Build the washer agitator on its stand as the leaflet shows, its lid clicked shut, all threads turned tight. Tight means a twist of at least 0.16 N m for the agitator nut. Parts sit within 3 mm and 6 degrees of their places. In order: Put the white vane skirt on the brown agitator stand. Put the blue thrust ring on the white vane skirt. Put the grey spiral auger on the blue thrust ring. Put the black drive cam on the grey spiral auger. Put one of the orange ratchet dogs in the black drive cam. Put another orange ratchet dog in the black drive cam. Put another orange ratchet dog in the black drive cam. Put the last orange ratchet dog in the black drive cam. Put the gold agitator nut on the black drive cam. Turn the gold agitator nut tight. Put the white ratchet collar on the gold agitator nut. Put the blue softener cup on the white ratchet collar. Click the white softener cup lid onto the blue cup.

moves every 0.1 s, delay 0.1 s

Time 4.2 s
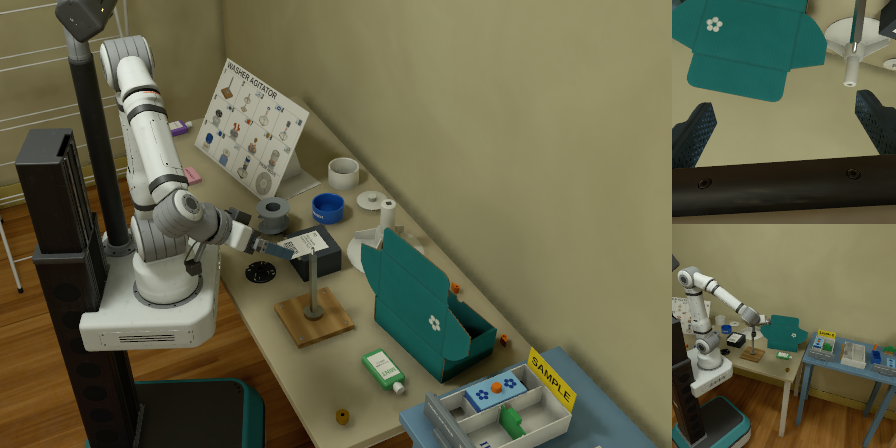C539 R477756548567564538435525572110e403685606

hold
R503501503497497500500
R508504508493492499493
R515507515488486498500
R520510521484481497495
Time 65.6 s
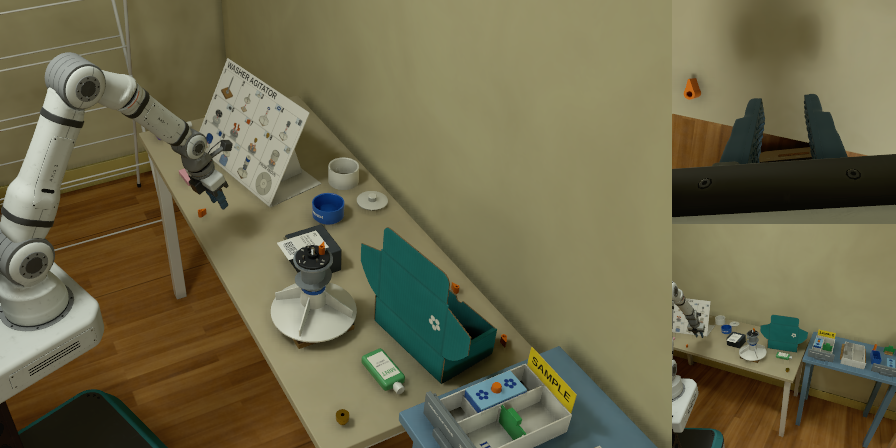C539 R428825674523595520570499428031e372699613

R456522537503505498500
R461518531503504499503
R471514522502503500500
R479510514502503500500
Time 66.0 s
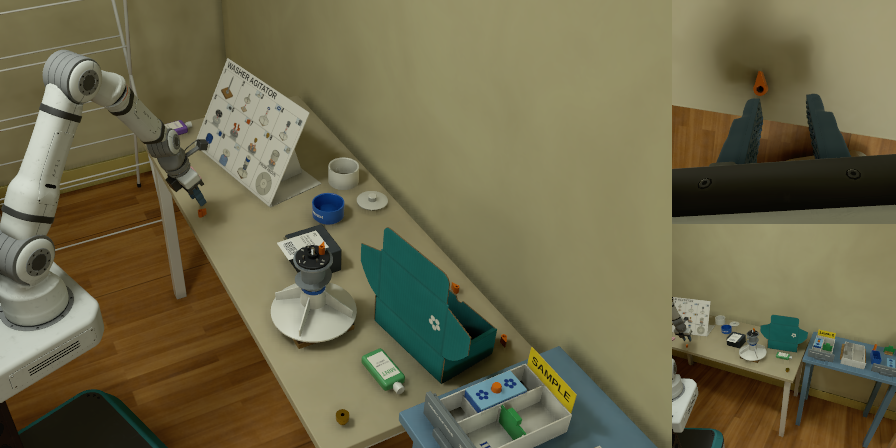C539 R411834689526594522565500424034e366704625

R489505507
hold
hold
hold
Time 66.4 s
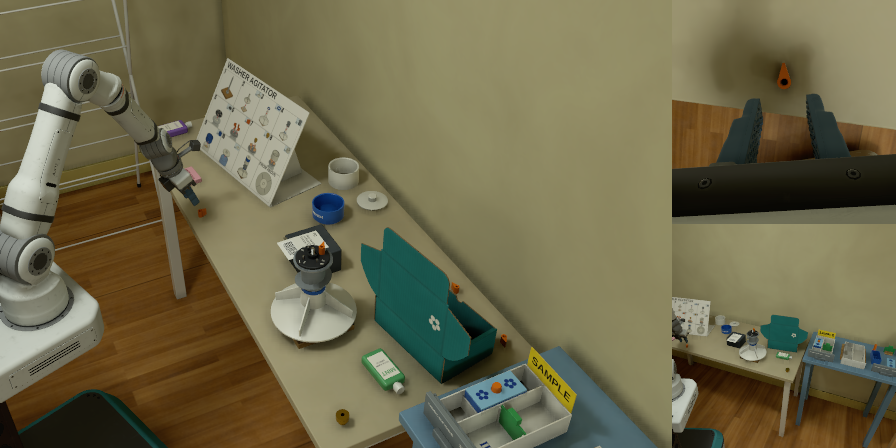C539 R407836692527594523564500423034e364705629

R505510505500502500500
R511520509500504500500
R513527510500504500500
R511526508500503500500
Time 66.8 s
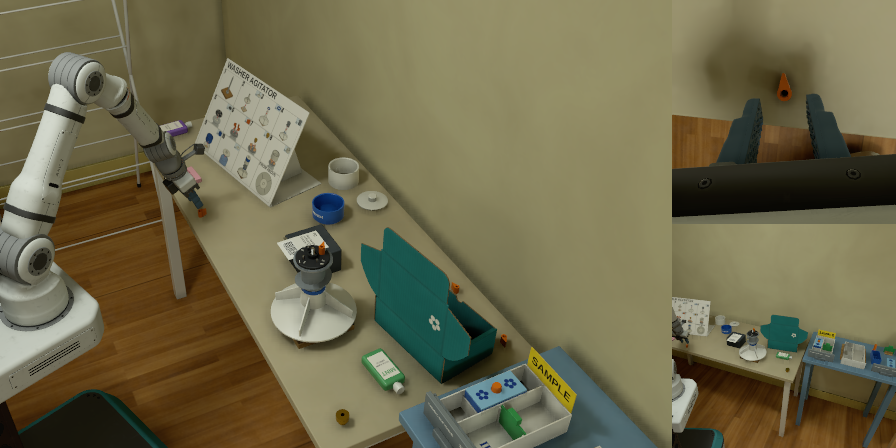C539 R409841694528594521561500421034e366708632

R506521505
R504515503
R502507501
hold
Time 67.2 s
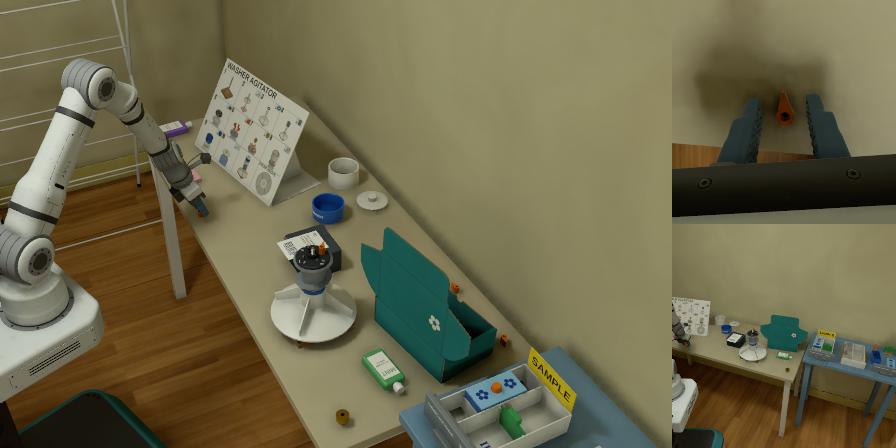C539 R412849696528594521559500420034e371715638

R500500500
R499500500500500500473
hold
hold
hold
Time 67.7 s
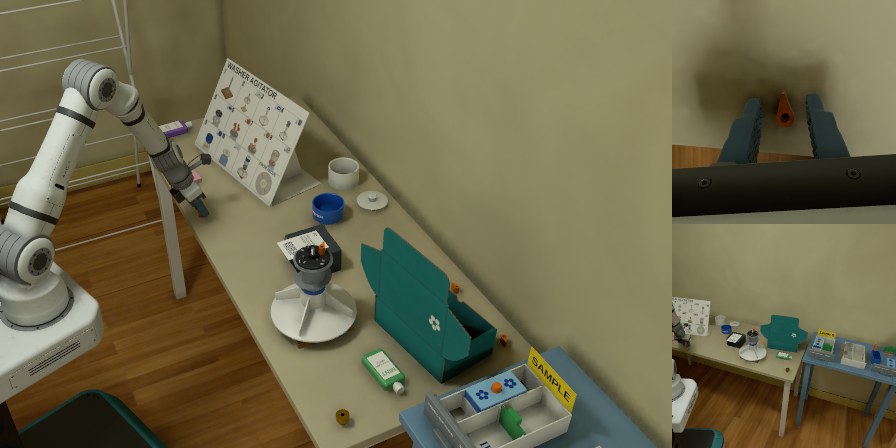C539 R412850696528594521559500420029e371715639

hold
hold
hold
hold
R500485498
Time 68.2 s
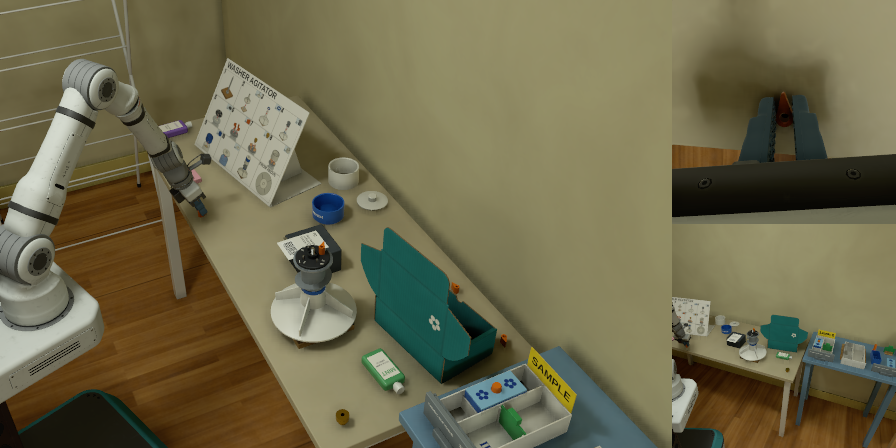C539 R412850696528594521559500420013e371715639

R502470496500501500500
R513458485500504500500
R527458474500507500500
R539463464500510500500
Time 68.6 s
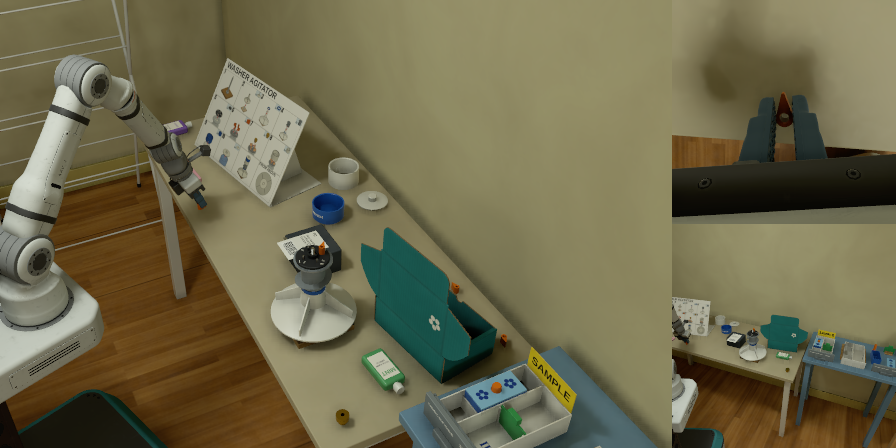C539 R414840694529594520558500418013e369709632

R544470457500511500500
R545474453500512500500
R544473451500513500500
R541472450499513499500
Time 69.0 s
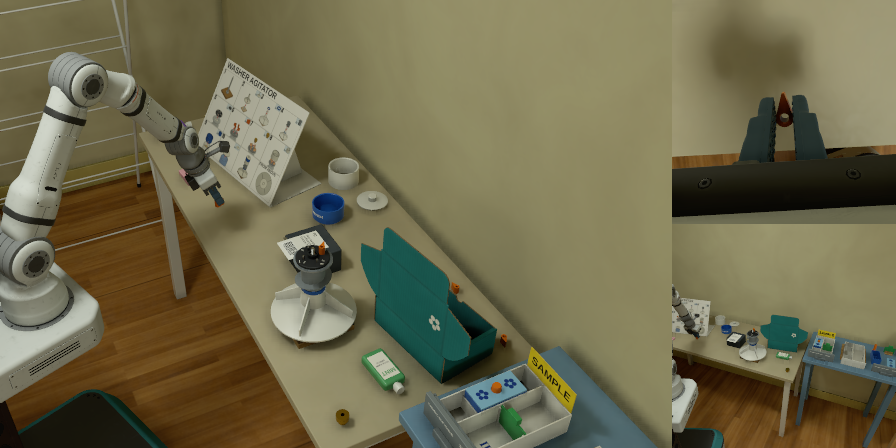C539 R430826677531594517545501411013e372702618

R540473449499512499500
R541473449499512500500
R542473449500513500500
R542473450500513500500
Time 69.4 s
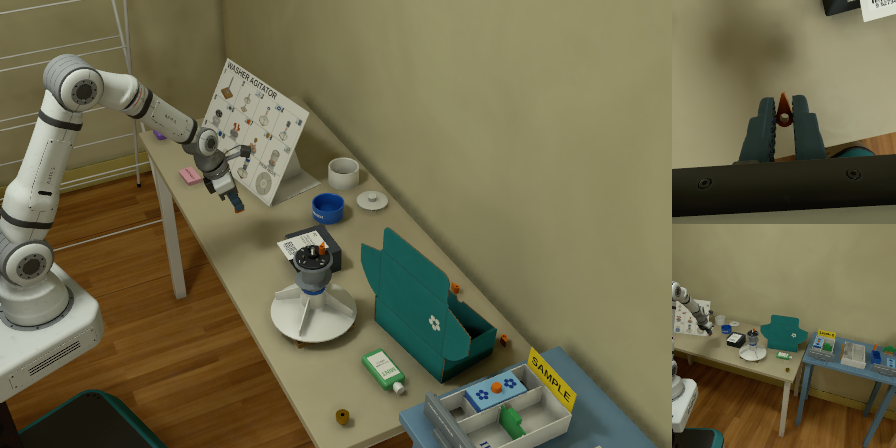C539 R449814654533594510527501404013e374696603

R543474451499512499500
R544474452499512499500
R545475452499512499500
R545475451500511500500
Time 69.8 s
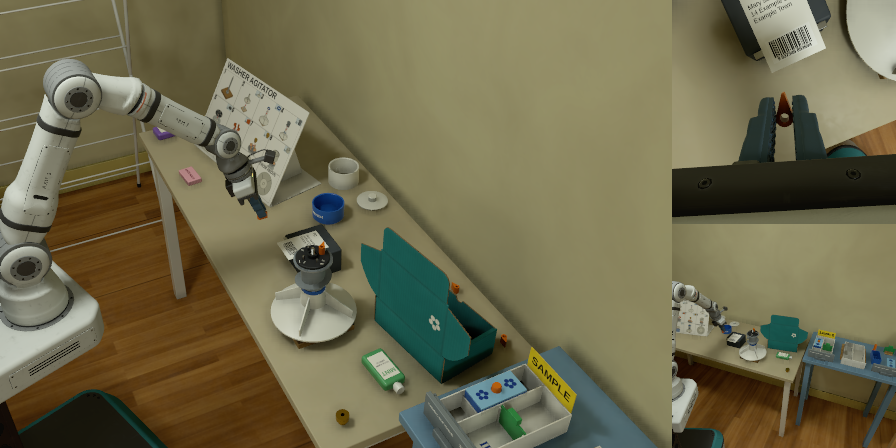C539 R467803634535594504510501400013e377696595

R544476451500511500500
R542477450500511500500
R540477448499511499500
R538477446499510499500
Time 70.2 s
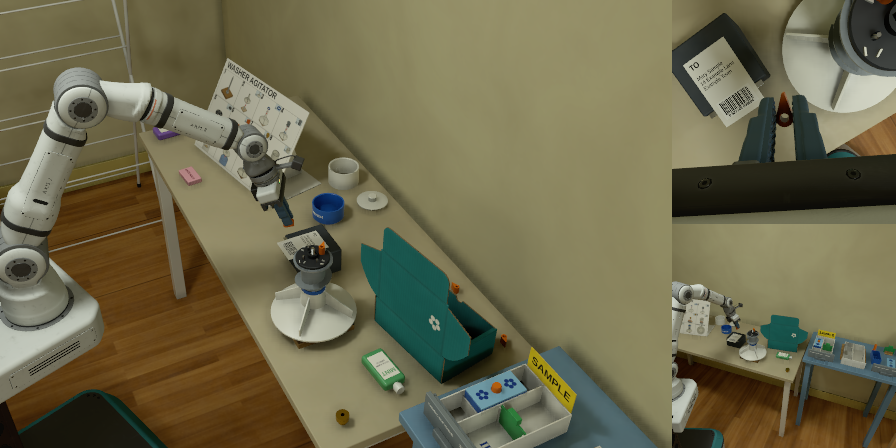C539 R484794613535594499494501400013e383698588

R535479446499510500500
R529486450500509500500
R522496459500508500500
R513509475
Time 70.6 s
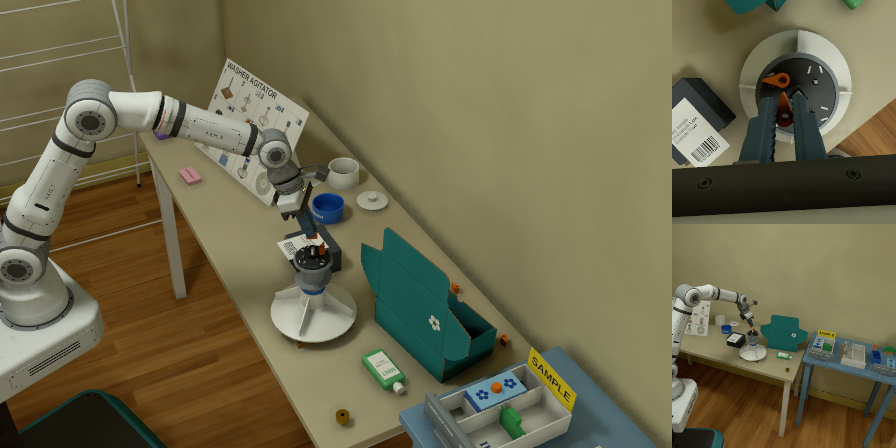C539 R496787594534594494482500402013e389700583

R505517490
R501514498
hold
hold
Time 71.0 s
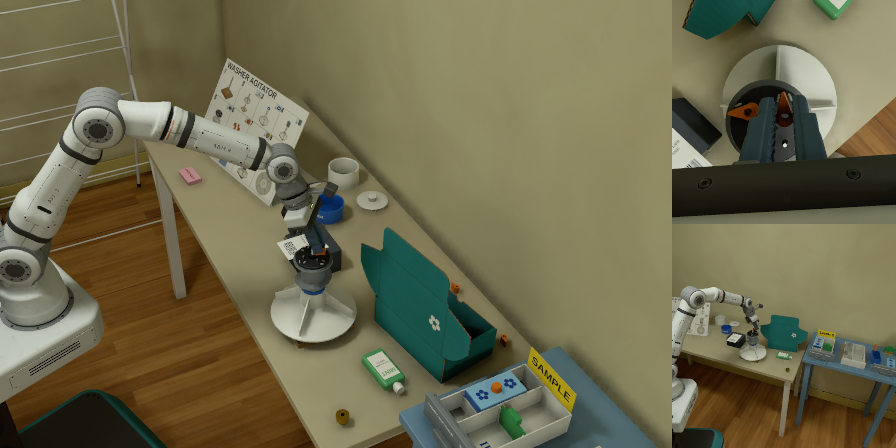C539 R500792587534594493478500402013e392702582

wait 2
R500502501
R500504501500500499500
R499506501
R499506500
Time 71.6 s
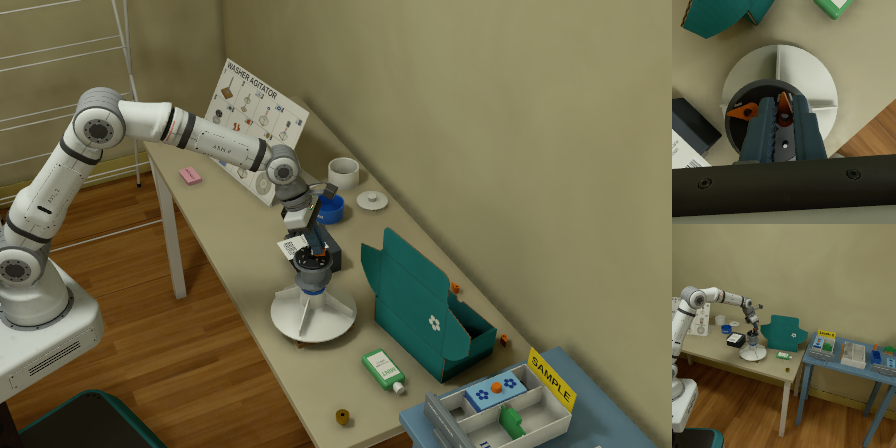C539 R500793588535594493478500402013e392703582

R500506500
R500506500
R500506500
R500506500
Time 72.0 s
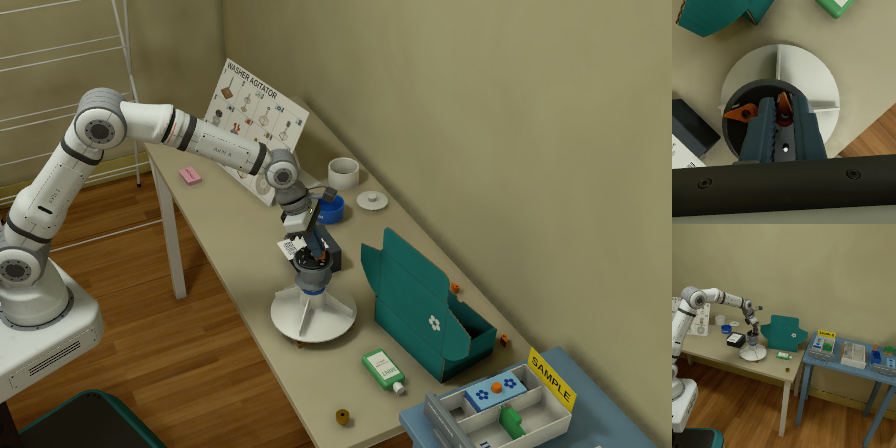C539 R499795588535593493478500402013e393703582

R500506500
R500506500
hold
R500501500
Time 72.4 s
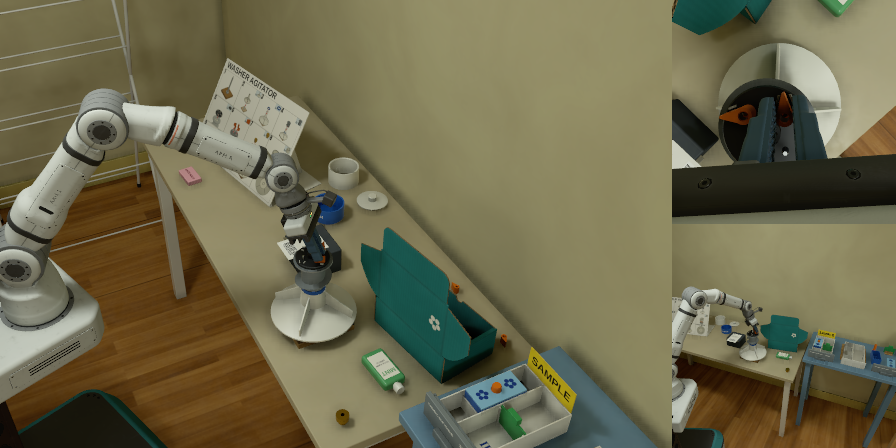C539 R499798588535593493478500402013e394704582

hold
hold
R500500500500500500510
R500500500500500500507
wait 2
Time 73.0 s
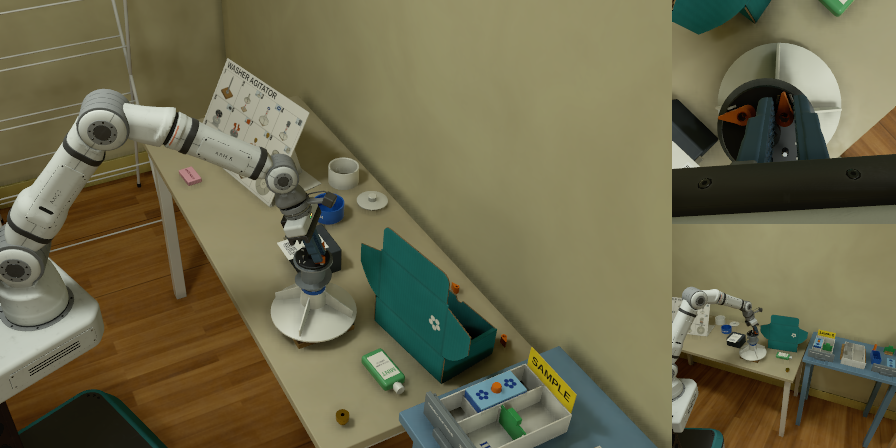C539 R499798588535593493478500402020e394704582

hold
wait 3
R500498500
R500494500e500494500
R500487500e500487500
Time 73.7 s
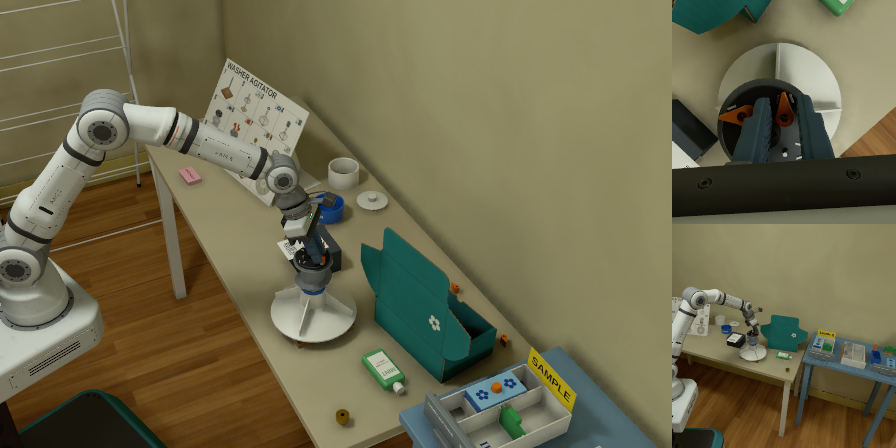C539 R500798588535593493478500402020e394704582

R500480500e500480500
R499475500e499477500
R500471500e498476500
R500474500e499477500
